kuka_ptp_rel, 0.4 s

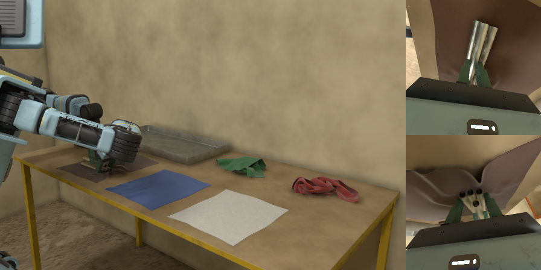R joints 90 47 -82 108 90 -55 -37, 458 -103 820, -1 57 -82, -100 -2 0, 49. L joints 105 6 -92 90 79 -87 -4, 450 -47 842, 0 -1 -100, 100 2 0, 16. Torso joints 406. Base. Camera -407 -1411 1366, 73 64 -26, 66 -75 1

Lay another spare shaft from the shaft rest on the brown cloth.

R: GRIP(47.8)
L: PTP_REL {A1 -0.68, A2 -0.06, A3 -0.47, A4 -0.39, A5 -0.65, A6 0.59, A7 -0.69}
L: GRIP(0.1)
